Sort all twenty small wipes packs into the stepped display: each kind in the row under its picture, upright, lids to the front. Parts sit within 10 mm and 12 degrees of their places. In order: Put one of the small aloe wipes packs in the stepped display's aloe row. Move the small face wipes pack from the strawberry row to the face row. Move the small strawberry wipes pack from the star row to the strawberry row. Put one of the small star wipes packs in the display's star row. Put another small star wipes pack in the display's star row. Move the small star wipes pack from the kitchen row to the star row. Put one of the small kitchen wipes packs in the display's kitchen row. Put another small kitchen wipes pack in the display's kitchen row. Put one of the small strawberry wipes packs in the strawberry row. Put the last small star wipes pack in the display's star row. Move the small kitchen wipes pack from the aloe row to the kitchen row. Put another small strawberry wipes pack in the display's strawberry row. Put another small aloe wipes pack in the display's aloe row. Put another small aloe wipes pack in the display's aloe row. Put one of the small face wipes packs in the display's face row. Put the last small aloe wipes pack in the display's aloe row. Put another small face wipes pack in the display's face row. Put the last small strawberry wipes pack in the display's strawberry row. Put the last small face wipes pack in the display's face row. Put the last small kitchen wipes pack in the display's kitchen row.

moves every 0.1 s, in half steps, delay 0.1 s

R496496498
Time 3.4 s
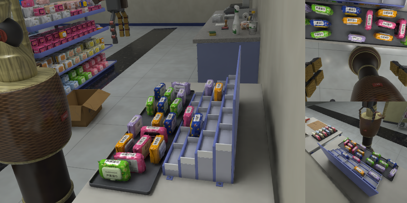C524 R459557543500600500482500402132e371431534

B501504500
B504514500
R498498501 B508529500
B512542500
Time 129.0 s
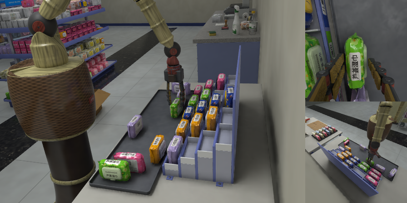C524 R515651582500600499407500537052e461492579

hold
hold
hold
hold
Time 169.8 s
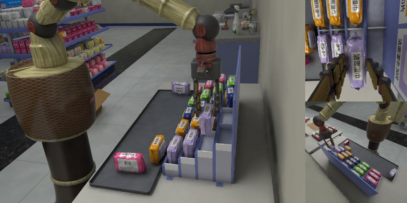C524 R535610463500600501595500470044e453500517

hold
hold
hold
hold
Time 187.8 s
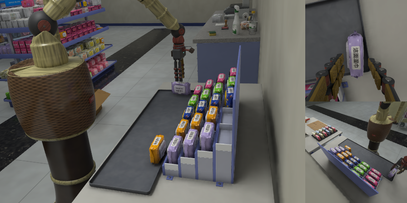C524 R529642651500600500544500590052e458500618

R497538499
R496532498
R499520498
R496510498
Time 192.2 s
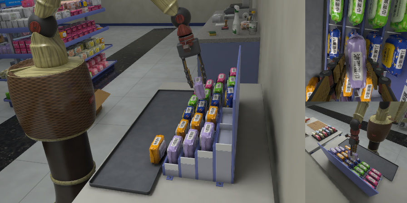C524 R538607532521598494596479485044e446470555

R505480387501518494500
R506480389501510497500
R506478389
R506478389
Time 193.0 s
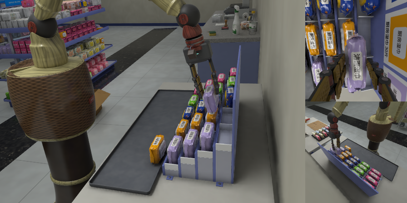C524 R542600485523597493593476471044e446478532

R506494396
R503510420
R502522450
R499518481
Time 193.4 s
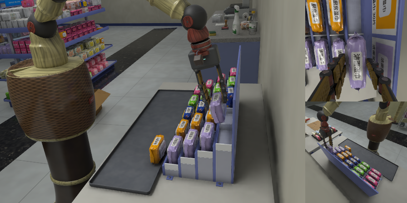C524 R544600464523597493593476470044e447487521

R499502498
hold
hold
hold
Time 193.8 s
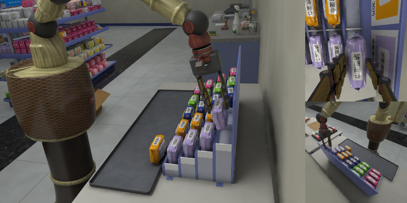C524 R544602461523597493592476471044e448490519

hold
R498498504
R498496508
hold
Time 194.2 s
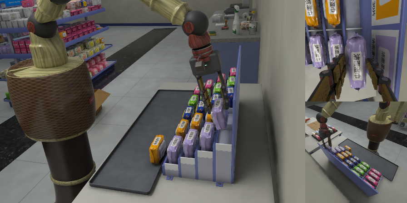C524 R544603461523597493592476470044e448490519

hold
hold
hold
R500514500
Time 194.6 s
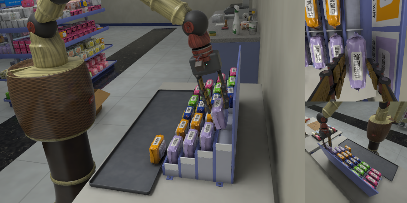C524 R544603461523597492592476471044e448490520

R500532500
R501546502
R503542501
R504536502
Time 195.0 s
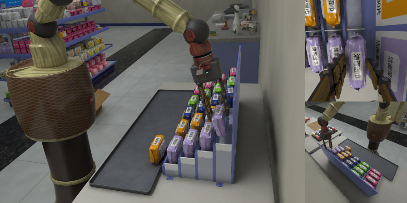C524 R545610461523597493592476470044e450494518

R501530502
R499524503
R499518503
R499508503
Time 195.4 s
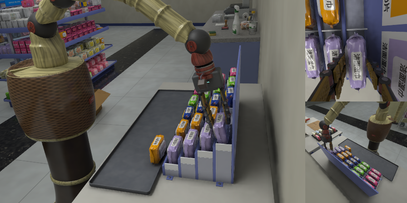C524 R545618461523597493592476471044e451499517

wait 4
R497494502
hold
hold
R498494504500502500508
hold
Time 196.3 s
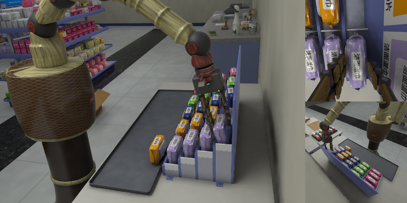C524 R546619461523597493592476471044e452501517

R498494504500500500500
hold
hold
hold
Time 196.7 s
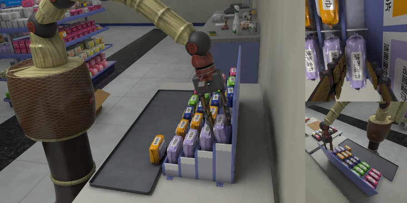C524 R546618461523597492592476470046e452501517

hold
hold
R495490503
R493478505
R491464504
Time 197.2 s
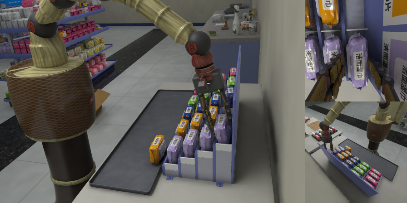C524 R545618461523597493592476470052e451499517

R487454506
R471456515501500502500
R446462527501500504500
R424484538503500508500
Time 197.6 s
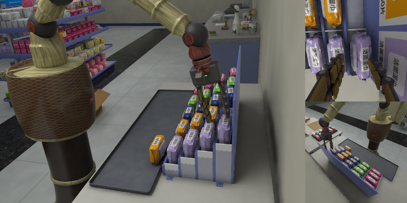C524 R543611462523597493592476470052e449493519

R414512544502498511500
R412540545503498512500
R414552544503500512500
R416552543505500511500
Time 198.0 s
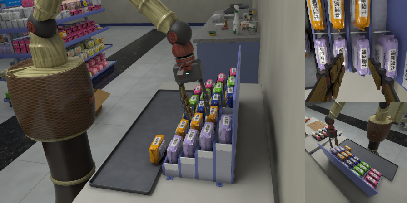C524 R526613470517598494594482471052e443483522

R416548543505500511500
R414548544503498512500
R414548544503498512500
R417550545503500512500
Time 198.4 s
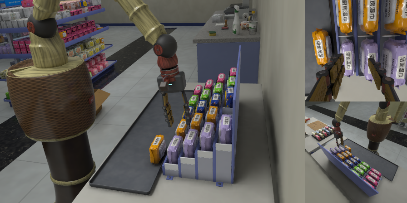C524 R509624478510599497595490470052e440481523

R420552543503500512500
R431550537502500511500
R446546527502500506500
R468530517
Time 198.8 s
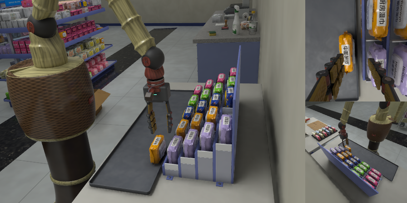C524 R493635486502600499596498471052e439483523

R484514509501500502500
R498498504
hold
hold
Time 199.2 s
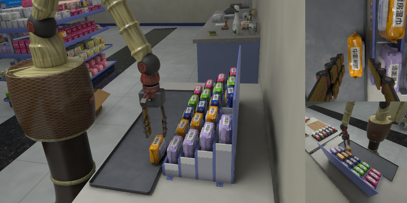C524 R489640488501600500596499471052e439484523

hold
R498512501
R497530499
R497542502
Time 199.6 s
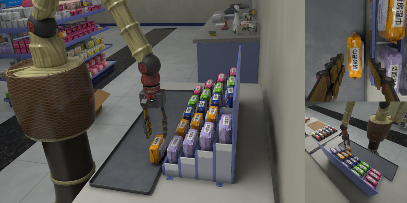C524 R489642488500600500596500471052e439485523

R498540501
R498532504
R497524502
hold
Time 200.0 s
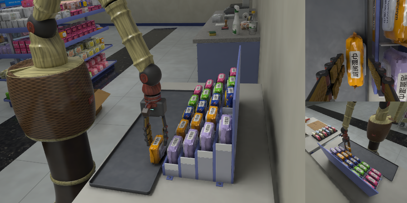C524 R489650488500600500596500471052e442492521

R497502502
hold
hold
R499496503500500500489
hold
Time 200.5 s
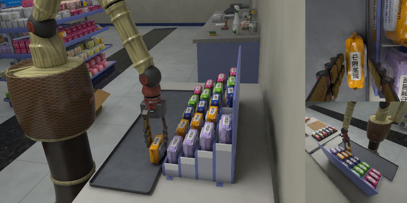C524 R489651488500600500596500471052e442493520

hold
hold
hold
hold
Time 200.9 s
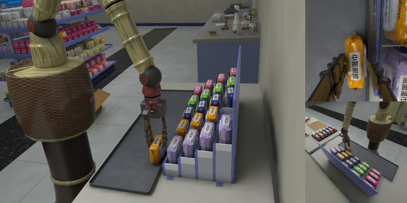C524 R489651488500600500596500471044e442493520

R497492502
R497484502
R498462501
R499432503
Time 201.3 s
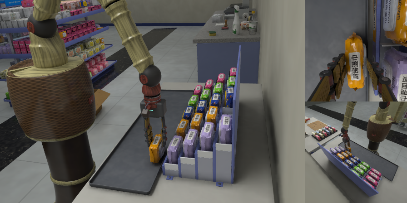C524 R489650488500600500596500471044e442492520

R501406502
R499390503
R509388503500514500500
R527392504499538498500
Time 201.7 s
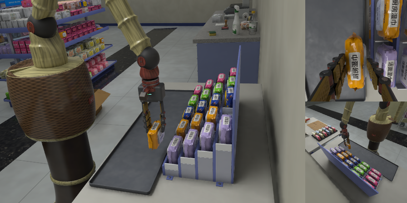C524 R489631488501600500595499470044e437480524

R545408506499562496500
R558426507501580494500
R563442508503588493500
R564454509502590492500
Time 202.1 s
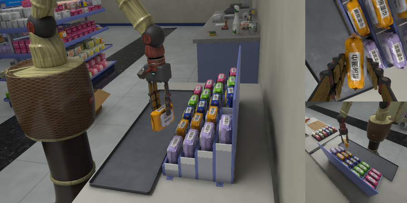C524 R500613489504600499566496425044e434470531

R563458508503590491500
R560462510504590492500
R562460509506590491500
R562462509505590489500
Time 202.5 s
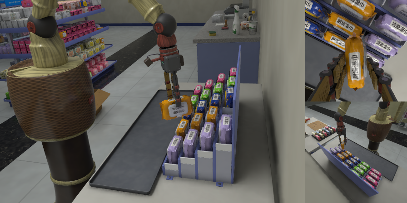C524 R512607490508600497515496401044e436470533

R562460509507590488500
R564460509508590490500
R562462509509590489500
R564462509511590488500
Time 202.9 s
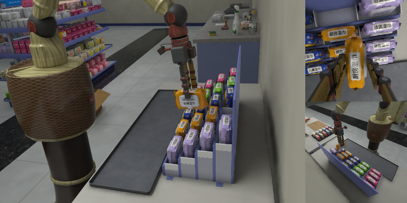C524 R526600492513599496452502412044e440470535

R562462509511590488500
R562462509513590487500
R562464509513588487500
R562474509515588487500
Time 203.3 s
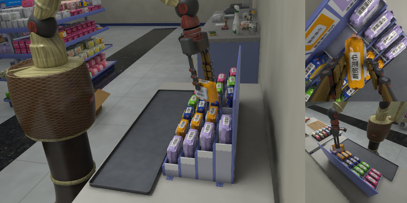C524 R539593493518598494410514459044e443472537

R561494507515586487500
R556524508515584487500
R544546508512566489500
R525554505507536493500
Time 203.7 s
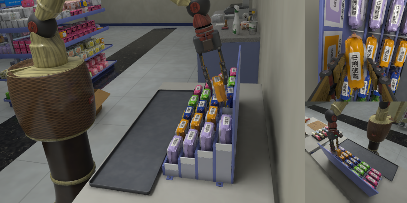C524 R552595495522597493404523519044e449478537

R507544503502514496500
hold
hold
R496492501
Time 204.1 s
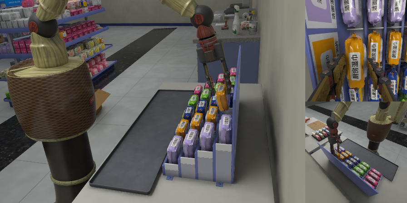C524 R554602495523597492408524530044e453484537

hold
hold
hold
R500496500
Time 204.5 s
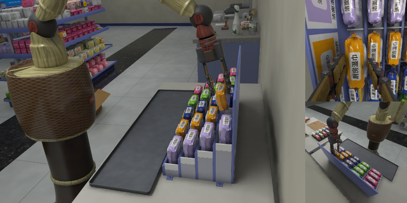C524 R554603495523597492407524529044e453484537

hold
hold
hold
R498512501
R500532500502502499500
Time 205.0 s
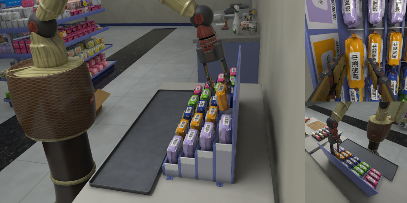C524 R554603495523597492408524529044e453484537

R503546501
R504542499
R503538501499500498500
R500530500
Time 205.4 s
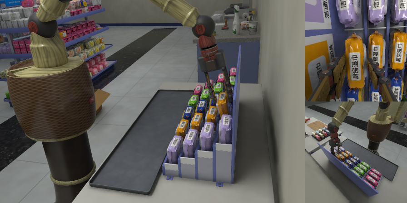C524 R556612494523597493408524530044e456490535

R498522501
R500516500
R498510501
hold
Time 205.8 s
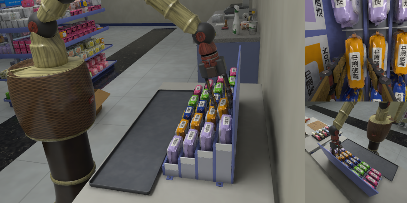C524 R556618494523597493408525530044e457494535

hold
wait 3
R497492502
R495492503
hold
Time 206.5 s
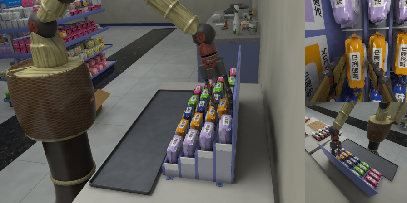C524 R556618494523597493408525530044e457494534

hold
hold
R498496501500500500508
hold
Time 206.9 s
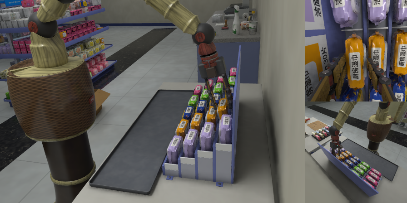C524 R556618494524597493408525530044e457494535

hold
hold
hold
hold
